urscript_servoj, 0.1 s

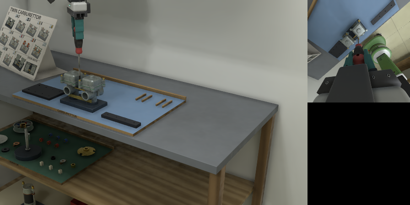R joints -58 82 87 138 -87 -98 -46, 591 -31 304, 0 0 -100, -55 -84 0, 31. Torso joints 593. Base. Camera -581 -1080 705, 78 48 -39, 53 -85 2
servoj([-1.0180, 1.4374, 1.5160, 2.4047, -1.5170, -1.7090, -0.7979])
rq_move(171)
set_torso([0.593])
set_base([0.000, 0.000, 0.0000])

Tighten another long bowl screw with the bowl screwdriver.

servoj([-1.0256, 1.4304, 1.5145, 2.3975, -1.5203, -1.7099, -1.2895])
rq_move(196)
set_base([0.000, 0.000, -0.0001])
